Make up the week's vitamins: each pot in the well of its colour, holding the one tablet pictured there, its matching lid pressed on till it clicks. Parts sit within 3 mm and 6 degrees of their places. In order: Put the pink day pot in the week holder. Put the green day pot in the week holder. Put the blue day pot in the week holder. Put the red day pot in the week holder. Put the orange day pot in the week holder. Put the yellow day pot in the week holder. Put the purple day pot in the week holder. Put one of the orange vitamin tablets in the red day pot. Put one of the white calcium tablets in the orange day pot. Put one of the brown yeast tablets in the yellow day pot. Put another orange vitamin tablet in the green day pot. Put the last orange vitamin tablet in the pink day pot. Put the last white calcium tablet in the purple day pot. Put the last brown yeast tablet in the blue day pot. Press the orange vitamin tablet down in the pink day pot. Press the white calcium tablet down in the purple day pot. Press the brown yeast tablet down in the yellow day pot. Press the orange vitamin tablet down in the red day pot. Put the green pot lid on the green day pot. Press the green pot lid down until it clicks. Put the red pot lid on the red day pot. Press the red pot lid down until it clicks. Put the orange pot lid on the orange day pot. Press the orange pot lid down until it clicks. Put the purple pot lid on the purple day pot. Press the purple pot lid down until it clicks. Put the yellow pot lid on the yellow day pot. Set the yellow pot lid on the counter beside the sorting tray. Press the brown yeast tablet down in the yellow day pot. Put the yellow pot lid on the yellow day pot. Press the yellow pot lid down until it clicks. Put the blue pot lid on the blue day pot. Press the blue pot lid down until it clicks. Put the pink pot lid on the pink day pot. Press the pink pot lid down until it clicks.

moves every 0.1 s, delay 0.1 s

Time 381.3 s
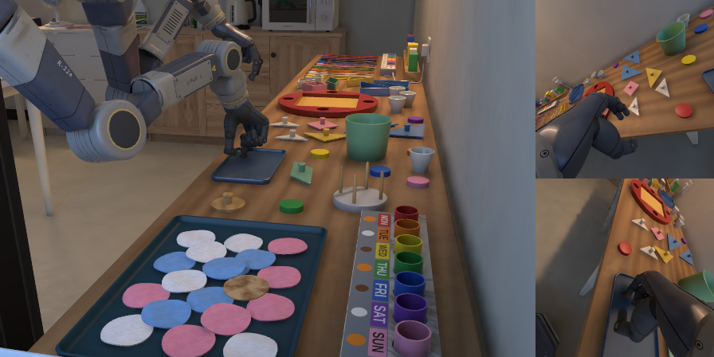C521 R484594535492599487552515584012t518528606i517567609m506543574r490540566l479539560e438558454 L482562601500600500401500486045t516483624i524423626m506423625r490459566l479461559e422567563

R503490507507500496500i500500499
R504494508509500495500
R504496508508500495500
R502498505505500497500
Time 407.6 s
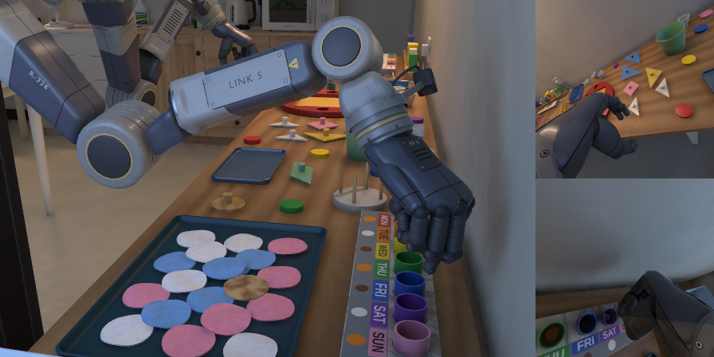C521 R541574376500600500562500421000t521544580i517548624m506544575r490540566l478539560e454552417 L482562601500600500401500486045t516483624i524423626m506423625r490459566l479461559e422567563

R489501450
R489502451
R490503455
R491504465
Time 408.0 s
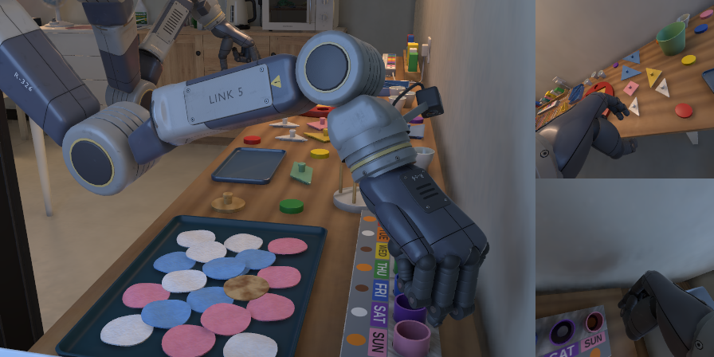C521 R536575354500600500562500421000t521544580i517548624m506544575r490540566l478539560e453550408 L482562601500600500401500486045t516483624i524423626m506423625r490459566l479461559e422567563

R493505476
R496503487
hold
hold
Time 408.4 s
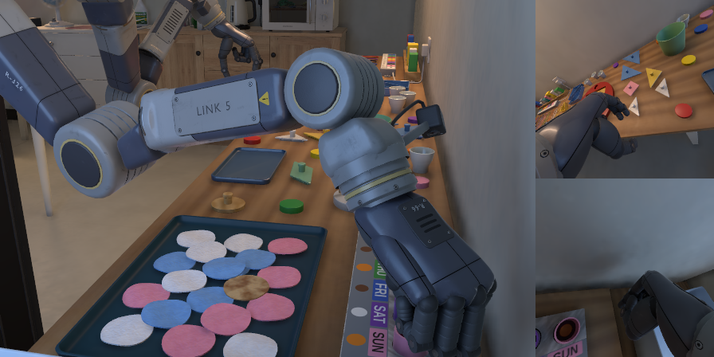C521 R534577345500600500562500422000t521544580i517548624m506544575r490540566l478539560e452549403 L482562601500600500401500486045t516483624i524423626m506423625r490459566l479461559e422567563

hold
hold
R501498508
R502497517
